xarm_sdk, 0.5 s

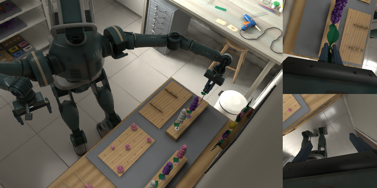R 313 -314 385, 0 0 -100, 0 -100 0, 110. L 483 571 209, 17 -47 -86, -95 -32 0, 11. Base. Camera 980 -279 1369, -46 35 -82, 51 85 8
right.set_servo_cartesian([312.8, -313.9, 385.2, -180.0, 0.0, 0.0])
right.set_gripper_position(850)
left.set_servo_cartesian([482.8, 571.2, 208.5, -179.7, -30.1, -71.2])
left.set_gripper_position(89)
base.move(0.0, 0.0, 0.0)

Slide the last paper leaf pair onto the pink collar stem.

left.set_servo_cartesian([481.5, 572.5, 139.2, -179.6, -30.1, -71.2])
left.set_gripper_position(76)
base.move(-0.2, 0.0, 0.0)
